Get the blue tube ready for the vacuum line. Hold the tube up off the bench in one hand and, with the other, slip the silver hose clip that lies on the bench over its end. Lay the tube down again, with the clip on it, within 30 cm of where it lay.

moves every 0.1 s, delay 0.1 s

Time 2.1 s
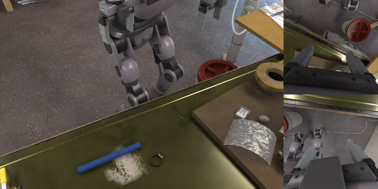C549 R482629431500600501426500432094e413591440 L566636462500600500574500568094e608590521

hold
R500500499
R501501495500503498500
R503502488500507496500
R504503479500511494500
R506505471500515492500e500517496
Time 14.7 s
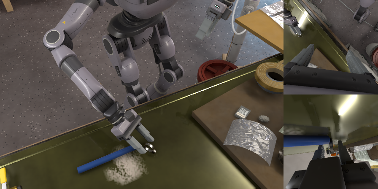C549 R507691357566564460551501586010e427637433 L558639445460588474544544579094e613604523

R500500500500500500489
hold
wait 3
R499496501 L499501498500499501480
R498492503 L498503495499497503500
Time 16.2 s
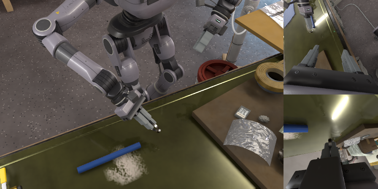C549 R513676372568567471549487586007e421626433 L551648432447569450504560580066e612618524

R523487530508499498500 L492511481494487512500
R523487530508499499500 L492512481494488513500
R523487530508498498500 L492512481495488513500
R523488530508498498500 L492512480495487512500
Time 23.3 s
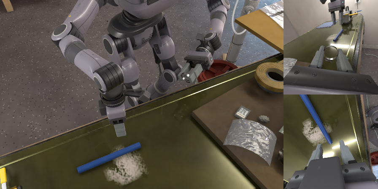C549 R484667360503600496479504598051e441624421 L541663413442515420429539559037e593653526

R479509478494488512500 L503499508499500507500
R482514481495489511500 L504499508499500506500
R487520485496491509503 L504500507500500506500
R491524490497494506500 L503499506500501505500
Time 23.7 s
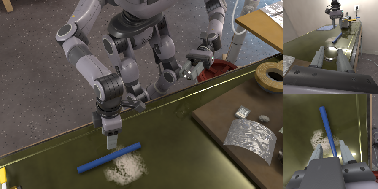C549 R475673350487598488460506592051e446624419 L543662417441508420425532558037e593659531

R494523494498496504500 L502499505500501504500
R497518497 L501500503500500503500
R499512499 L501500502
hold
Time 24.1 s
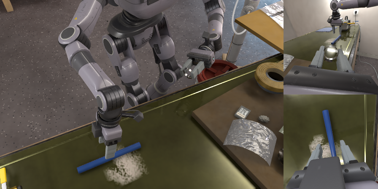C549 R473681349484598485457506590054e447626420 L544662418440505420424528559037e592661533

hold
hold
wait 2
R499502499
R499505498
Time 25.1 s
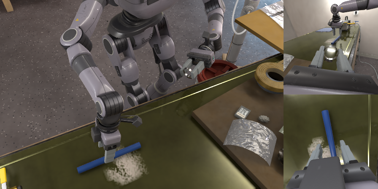C549 R472686348483597485456507590054e448628420 L544662418440506420424528559037e592661533

R498517498
R499513498
R499509499
R500506499
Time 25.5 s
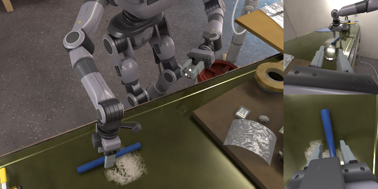C549 R472692347483597484456507590054e449630420 L544662418440506420424528559037e592661533

hold
R500500500
hold
R499500500500500500460
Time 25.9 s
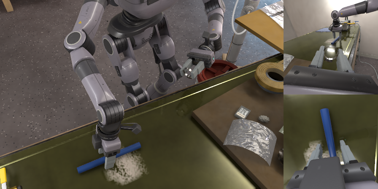C549 R472693347483597484456507590054e450630420 L544662418440506420424528559037e592661533

R500500500500500500460
R500500500500500500460
R500500500500500500460
R500500500500500500480
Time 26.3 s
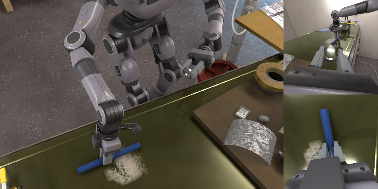C549 R472693347483597484456507590020e450630420 L544662418440506420424528559037e592661533

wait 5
R501494500 L500500500500500501500
R502488502500499499500 L500500501
R506479506499498498500 L500500502500500501500
R511474511498496498500 L501500502500500502500
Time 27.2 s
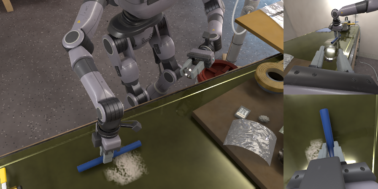C549 R473688348485597483455508589020e447629420 L544662419440505420424528559037e592661534

R520473517496493497500 L502499503
R528475524496492496500 L502499503500500503500
R534479531496491495500 L502499504500500503500
R538483534495490495500 L501500503500500503500
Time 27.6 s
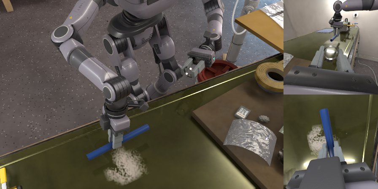C549 R484678357492597476446516582020e438626423 L545662420440503420423524559037e591663535

R540485535495490495500 L501499503500500502500
R540486536495490495500 L501499503500500503500
R540486536495491495500 L502499504500500503500
R540485536495491495500 L501499504500501503500
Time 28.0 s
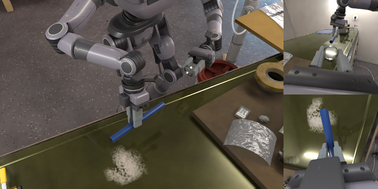C549 R501671373503595468436527572020e435625424 L545662422440500420422521559037e591664537

R541485535495490495500 L502499503500500503500
R540486534495490495500 L502500503500500503500
R535487531496491495500 L501500503499500502500
R530488527496493496500 L501500503499500502500
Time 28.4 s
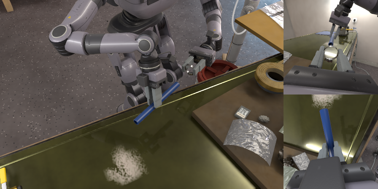C549 R517665387515591462429537560020e439627422 L546661423440497420421519559037e590666538

R522492519497495497500e512508498 L500499502
R514495512498496498500
R506498505 L500500500
hold
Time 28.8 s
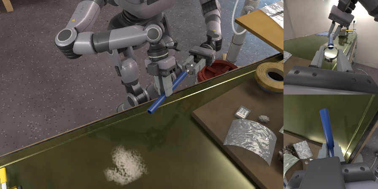C549 R524662393520590460427541555020e443629422 L546661423440496420421518559037e590666539

R500500500
hold
hold
Le509495499
Le515490498
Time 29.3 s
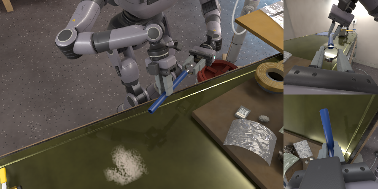C549 R524662393520590460427541555020e443629422 L546661423440496420421518559037e590666539

Le516488497
L501499500500500501500e514489497
L501500500e513490497
Le511490497
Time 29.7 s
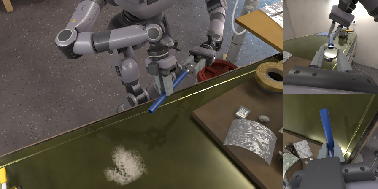C549 R524663393520590460427541555020e443629422 L546661423440496420421517559037e596662538

hold
L499499498e502495497
L497499496499500501500e497498495
L494498492498501501500e491501492
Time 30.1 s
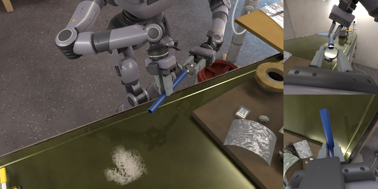C549 R524662393520590460427541555020e443629422 L546661423440496420421517559037e599659537

L491498489498501501500
L489498486
L488499484499500501500
L487500483
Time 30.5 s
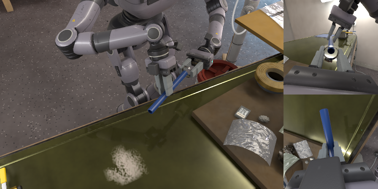C549 R524662393520590460427541555020e443629422 L541660417439493421421518559037e592659531

L487501483
L487501483
L488502484
L490502487
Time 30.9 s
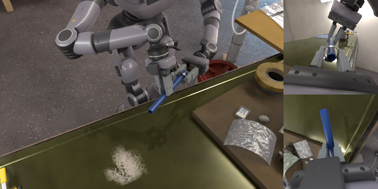C549 R524662393520590460427541555020e443629422 L536661410439492421421517559037e584657524

L492502490
L495502493
L497502496
L499501498
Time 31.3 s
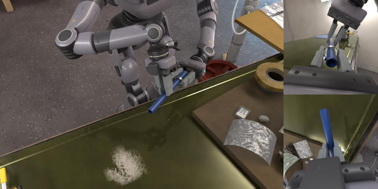C549 R524662393520590460427541555020e443629422 L533662406439493421421517559037e579656520

hold
hold
L500500500500500500533
hold
hold
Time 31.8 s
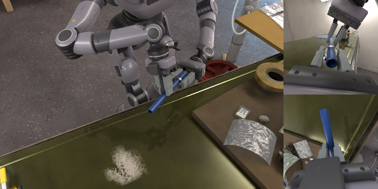C549 R524662393520590460427541555020e443629422 L533662406439493421421517559037e579656520

hold
hold
L502500502
L505501506
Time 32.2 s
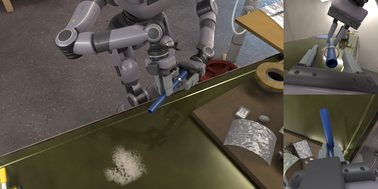C549 R524663393520590460427541555020e443629422 L533662406439493421421517559070e579656521

L510502513
L514502519e523507518
L520501525
L524500531
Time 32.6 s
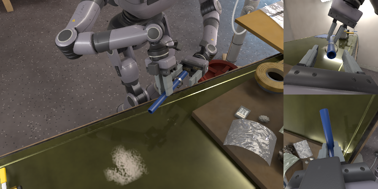C549 R524662393520590460427541555020e443629422 L539662414439493421421517559070e588659528

L524500532
L522498528
L517497521
L511497514
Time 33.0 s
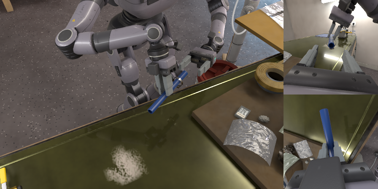C549 R524662393520590460427541555020e443629422 L549662426439493421421517559070e599661540

L505498508
hold
hold
R499500500 L500500500
R497501497501501501500
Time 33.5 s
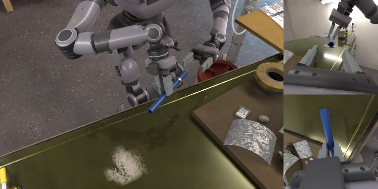C549 R524662393520590460427541555020e443629422 L550661428439493421421517559070e601661542

R493502494501502501500
R486504490502504502500
R479505486503506503500
R472508480504508504500
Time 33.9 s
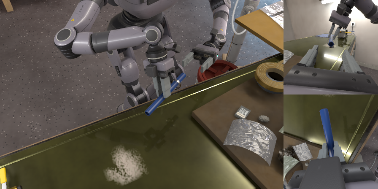C549 R520664390516591462429538559020e440628422 L550661428439493421421517559070e601661542

R466511476505510505500
R463513474506511506500
R463513473506511506500
R463514473506511505500
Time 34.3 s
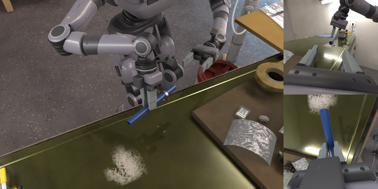C549 R505668380504594467436527572020e436626424 L550661428439493421421517559070e601661542

R462516474506511504500
R463517474506510504500
R465518475506510504500
R468519477506510504500
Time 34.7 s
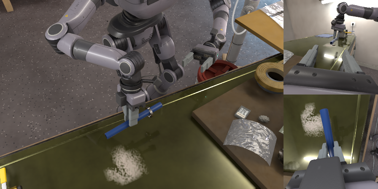C549 R491675370495597475445518582020e435626424 L550661428439493421421517559070e601661542

R472520480505508503500
R478520484504506501500
R484519489503505500500
R491518494502503500500
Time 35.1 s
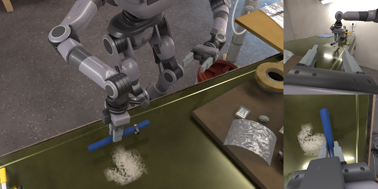C549 R478684360488598485456508589020e438628423 L550661428439493421421517559070e601661542

R496516497501501499500
R499513499
R500509500
R501505500
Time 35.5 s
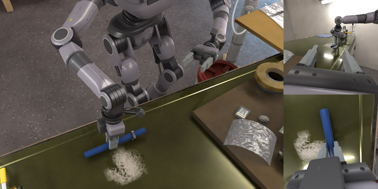C549 R476690359488598487457507590020e439630423 L550661428439493421421517559070e601661542

R500503500
hold
hold
R500500500501500500500
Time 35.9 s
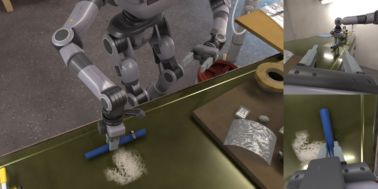C549 R476692359488598487457507590020e439630423 L550661428439493421421517559070e601661542

hold
hold
R501500500500500500533
hold
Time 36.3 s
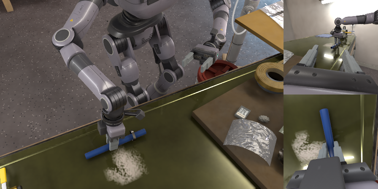C549 R476692359488598487457506590020e439630423 L550661428439493421421517559070e601661542

hold
hold
hold
hold
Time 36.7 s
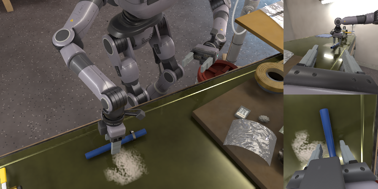C549 R476692359488599487457506590053e439630423 L550661428439492421421517559070e601661542

hold
R500496500
R500491501
R501482501
R501475502
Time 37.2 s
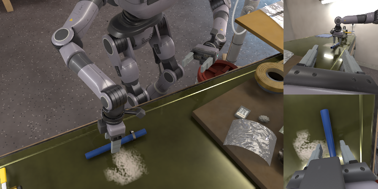C549 R476689359488599487457506590053e439630423 L550661428439492421421517559070e601661542

R501467502
R501462503
R502464503
R502471502
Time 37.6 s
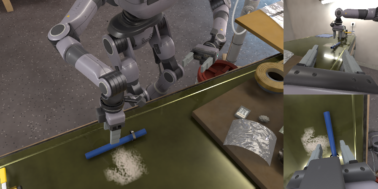C549 R477675360488599487458507590053e437625423 L550661428439492421421517559070e601661542

R501480501
R500488501
R500494501
hold
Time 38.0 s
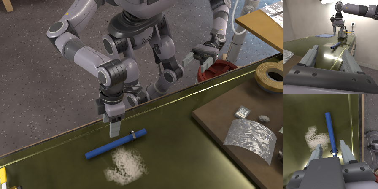C549 R478667361488599487458507590053e437623422 L550661428439492421421517559070e601661542

hold
hold
hold
hold
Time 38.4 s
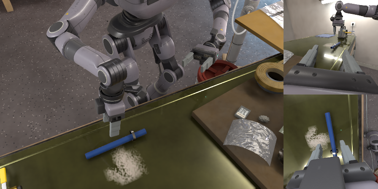C549 R478667361488599487458506590053e437623422 L550661428439492421421517559070e601661542

hold
hold
hold
hold
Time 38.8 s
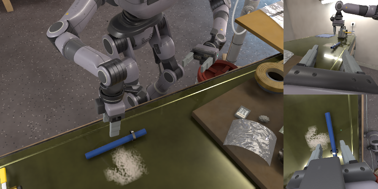C549 R478667361488599487458506590053e437623422 L550661428439492421421517559070e601661542

done
